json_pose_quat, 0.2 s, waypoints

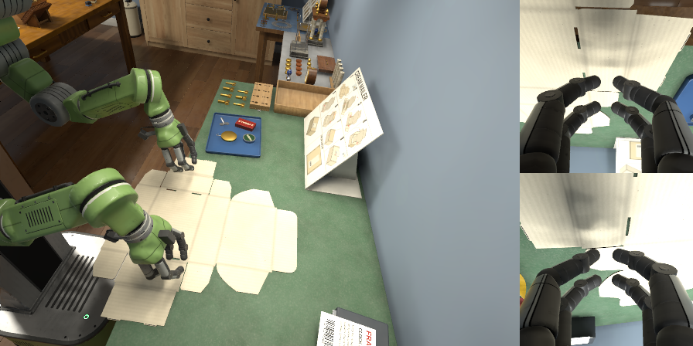R 562 -156 892, 31 10 -95, -2 99 10, 14, tips 19 -15 147, 18 15 146, -18 14 146, -18 -15 146. L 502 151 899, 35 -3 -93, 1 100 -3, 14, tips 19 15 147, 18 -15 147, -18 -15 146, -18 15 146. Base. Camera 716 -443 1495, 1 71 -70, 99 10 12
{"right": {"position": [0.562, -0.156, 0.892], "rotation": [0.157, -0.001, 0.986, 0.051], "gripper": 0.014, "thumb": [0.019, -0.015, 0.147], "index": [0.018, 0.015, 0.146], "middle": [-0.018, 0.014, 0.146], "ring": [-0.018, -0.015, 0.146]}, "left": {"position": [0.502, 0.151, 0.899], "rotation": [0.180, 0.001, 0.983, -0.017], "gripper": 0.014, "thumb": [0.019, 0.015, 0.147], "index": [0.018, -0.015, 0.147], "middle": [-0.018, -0.015, 0.146], "ring": [-0.018, 0.015, 0.146]}, "base": [0.000, 0.000, 0.000]}

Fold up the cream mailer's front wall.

{"right": {"position": [0.548, -0.068, 0.875], "rotation": [0.032, 0.001, 0.992, 0.120], "gripper": 0.015, "thumb": [0.018, -0.015, 0.147], "middle": [-0.018, 0.015, 0.146]}, "left": {"position": [0.410, 0.085, 0.881], "rotation": [0.168, 0.001, 0.986, -0.023], "index": [0.018, -0.016, 0.147]}}
